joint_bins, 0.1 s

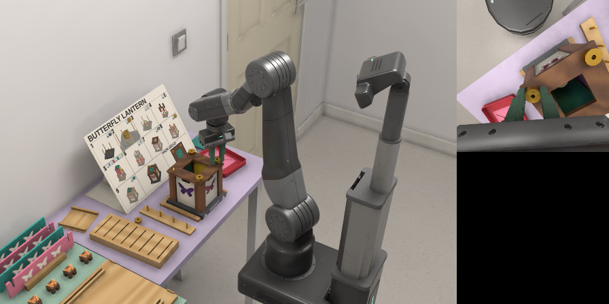R joints 15 22 101 0 58 -165, 420 -165 168, 0 0 -100, 50 87 0, 24. Torso joints 489. Base. Camera -444 1200 1378, 42 -69 -59, -85 -52 1

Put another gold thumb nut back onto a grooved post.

128 129 128 128 127 128 1 128 128 128 128
